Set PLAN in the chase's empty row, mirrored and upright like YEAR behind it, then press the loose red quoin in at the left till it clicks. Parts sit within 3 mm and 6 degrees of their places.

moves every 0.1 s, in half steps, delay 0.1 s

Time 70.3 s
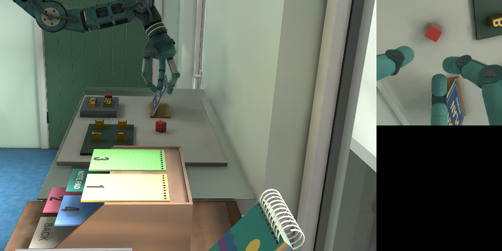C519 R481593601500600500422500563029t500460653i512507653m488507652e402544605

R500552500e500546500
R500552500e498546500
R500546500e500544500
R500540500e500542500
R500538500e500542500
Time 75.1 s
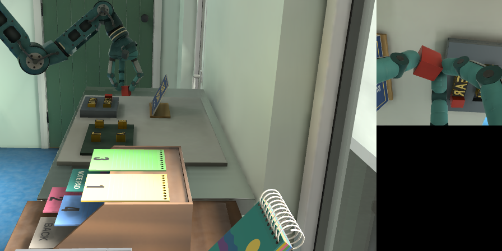C519 R444600634498600496403499526019t500467650i509505652m491505654e377579618

R409504576502466502500
R418510566502470502500t500502500i499500500m500500499
R426514559502472502500t500503500i499499501m501500499
R439518548502476500500t500504499i498499501
R454524538502482500500t500507498m502499499
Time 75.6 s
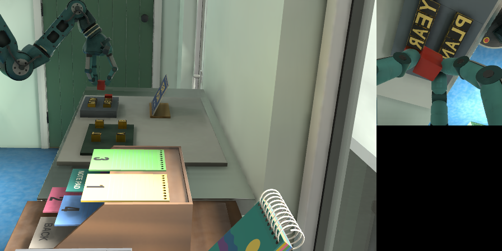C519 R422602653499600497400499498021t500466653i510506653m490506653e364584620

R473532521502490502500t500509497i497498500m503498499
R491538508t500510496i496498498
R500532500500500500500
R502522498
hold
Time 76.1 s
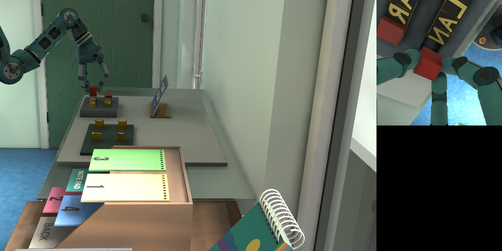C519 R417609657499600498400499491019t500468653i509505654m490506653e359586618

R500504500
hold
hold
hold
R499502496503500491500
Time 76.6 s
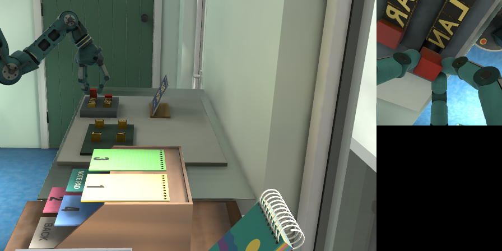C519 R417611657499600498400499492019t500468652i509505654m490506653e359586617

R497504492503500481500
R494506491502498477500
R492506491502498477500
R495508495501500484500
R498508498
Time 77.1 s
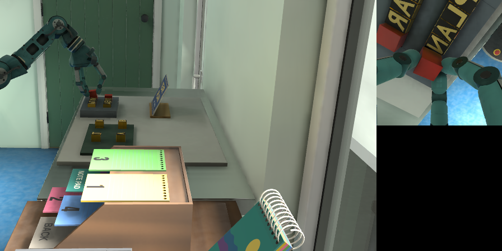C519 R416613655517599500402517491019t500468652i509505654m490506653e350589610

R500508500
R496506501
R498502500499500506500
R502500500499500516500
R508502499498500523500t500502500i500500498m501499499
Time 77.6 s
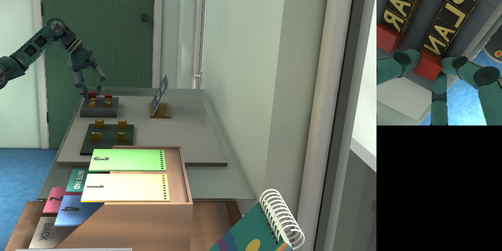C519 R416614655512599499401512491019t500468652i509505654m490506653e351589611

R510504500498500523500t500503500i499500497
R508506501499500518500t500505500i499499496m502499498
R504504501500500510500t500508499m503498498
R500502500499500504500t500510498
Rt500511497i497498501
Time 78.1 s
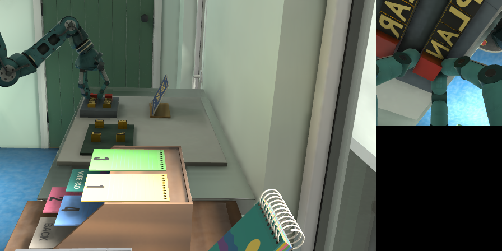C519 R418615655499600498400498491020t500467654i510506651m491505652e357587615

hold
hold
R500502500t500498500i501501500m499501500
R500502500t500487500i503502499m497502500
Rt500481499i505503499m496502500
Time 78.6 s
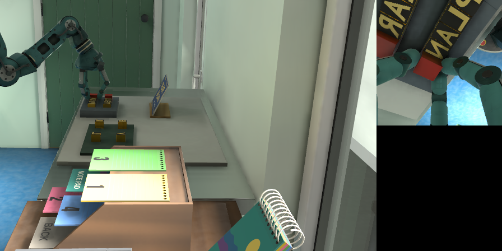C519 R418615655499600498400498491021t500466654i509505652m490506652e357587615

Rt500480498i505503499m496502500
Rt500496499i501501500m499500500
Rt500501501i499499501m501499500
Rt500508502
Rt500513502
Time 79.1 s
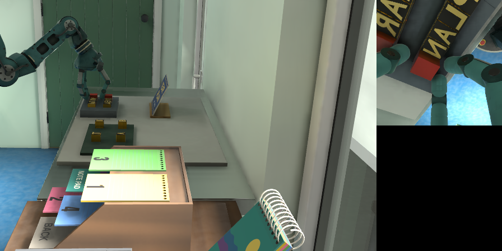C519 R417615655498600498400498491031t500457653i513507652m488507652e357587615

Rt500512501
Rt500502500
Rt500494499
Rt500488498i499499500
Rt500493499
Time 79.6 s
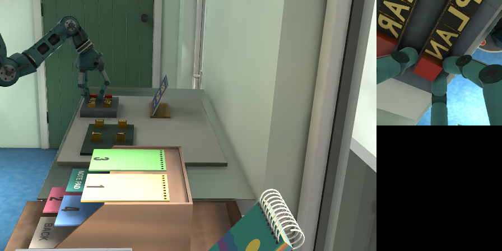C519 R417615655498600498400498491028t500460653i512507653m488507652e357587615

R500498500t500498499i500500499
R500488500t500502500i500500499
R500476500t500503500i501500500
R504472501t500502500
R508478501502500500500
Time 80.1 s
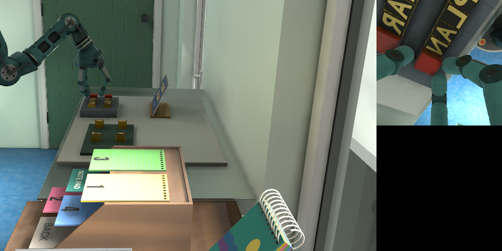C519 R418612655499600498400498491028t500460653i512507652m488507652e358587616

R514490502504500499500t500499500
R516500501504500497500
R510502500
hold
hold
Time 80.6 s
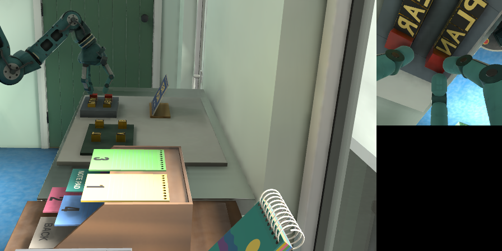C519 R420610655500600500400500491029t500459653i512507652m488507652e360586617

R500500500t500521500i492495497m508496497
Rt500522502
Rt500522501m507496498
Rt500521497
Rt500516496
Ri497498499
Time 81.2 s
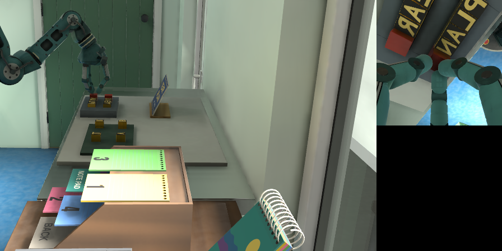C519 R421610655500600500400500491004t500485654i507504651m493504651e360586617

hold
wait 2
R500506500t500504500i497498501m503498501
R500512500
R500514500t500504500
R500516500t500511494i487493492m513493492
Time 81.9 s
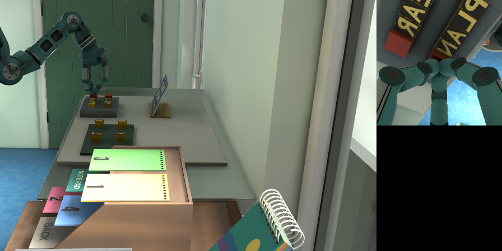C519 R421611655500600500400500491000t500492654i507504653m493504653e360586616

R500524500498500500500t500528481i468482472m532482472
R500530500t500540466i456475448m544475447
R498532500t500541463i455474442m545474442
R498536500
Ri456475444
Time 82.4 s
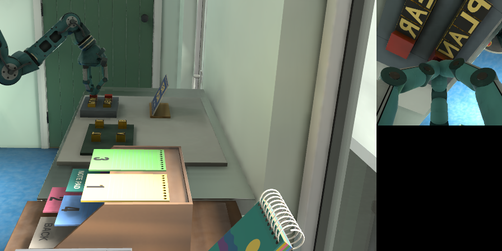C519 R421611655502600500400502491000t500494652i505503652m495503652e359586616

Rm544475444
R498536500
hold
hold
R496520501t500535470i460477452m541477452
R496500501t500513488i480488480m520488480
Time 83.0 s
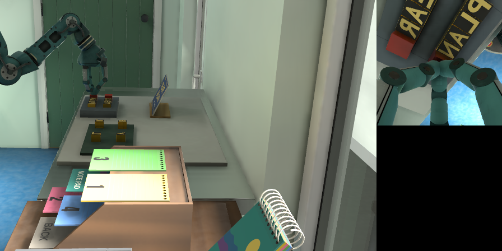C519 R421612655502600500400502491000t500494652i505503652m495503652e360586616

R496472501t500484499i511506498m489506498
R498440500t500473501i523513501m477514501
R498412498i523513503
R498404498
R500416500
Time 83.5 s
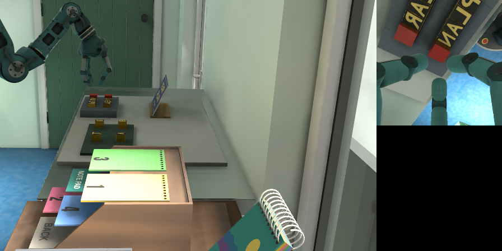C519 R420598656501600500400501491041t500470652i524514652m476514652e366583622

R502436502
R502458502
R500476500
R498488498
hold
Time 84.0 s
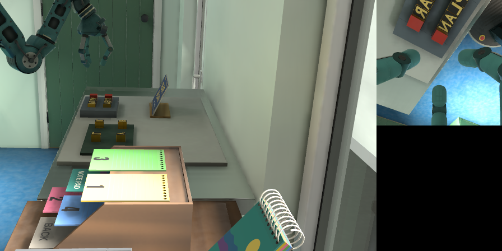C519 R421585656500600499400500491049t500467652i528516653m472516652e372579627

hold
hold
hold
hold
hold
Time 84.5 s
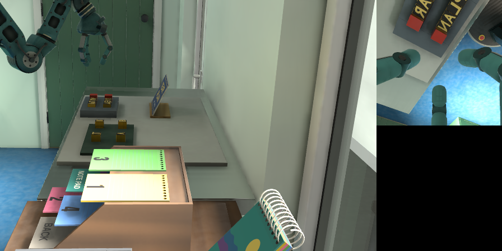C519 R421585656500600499400500491049t500467652i529516653m472516652e372579627

hold
hold
hold
hold
hold
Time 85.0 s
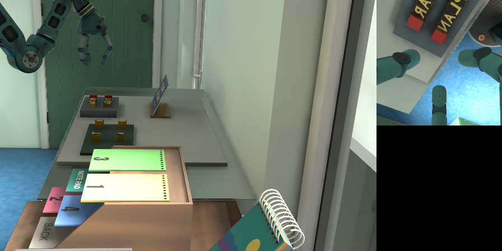C519 R421585656500600499400500491049t500467652i529516653m472516652e372579627

hold
hold
hold
hold
hold
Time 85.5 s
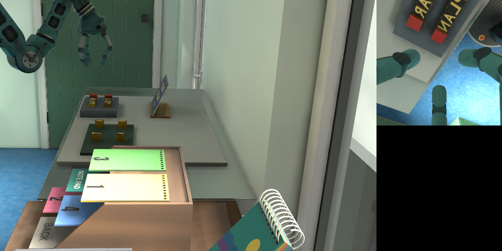C519 R421585656500600499400500491049t500467652i529516653m472516652e372579627

done
